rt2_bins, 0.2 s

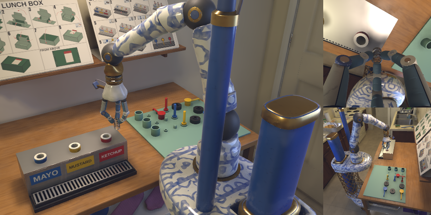R 393 205 188, 0 0 -100, -10 -100 0, 17, tips 0 -17 146, 15 8 146, -14 8 146. Base. Camera -550 630 790, 73 -49 -47, -54 -84 2

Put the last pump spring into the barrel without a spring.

0 120 147 132 128 128 128 250 128 128 128 128 128 128 128 128 128 128 128 128
